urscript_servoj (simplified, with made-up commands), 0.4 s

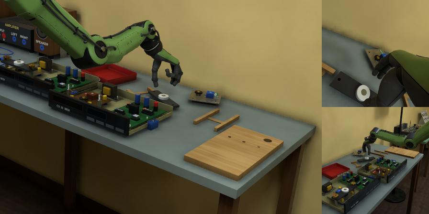R joints 34 28 62 -68 35, 619 -472 69, -1 -4 -100, 70 -72 2, 54, tips 15 12 124, 24 81 125, 7 81 125, -10 40 66. Torso joints 749. Base. Camera -1130 -915 682, 90 23 -37, 28 -96 8
servoj([0.5902, 0.4825, 1.0883, -1.1834, 0.6178])
rq_move(112)
set_thumb([0.015, 0.012, 0.124])
set_index([0.024, 0.081, 0.125])
set_middle([0.007, 0.081, 0.125])
set_ring([-0.010, 0.040, 0.066])
set_torso([0.749])
set_base([0.000, 0.000, 0.0000])

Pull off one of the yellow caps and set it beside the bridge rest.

servoj([0.6007, 0.4933, 1.1529, -1.2583, 0.6069])
rq_move(111)
set_middle([0.007, 0.082, 0.125])
set_ring([-0.010, 0.040, 0.065])
set_base([0.000, 0.000, -0.0001])
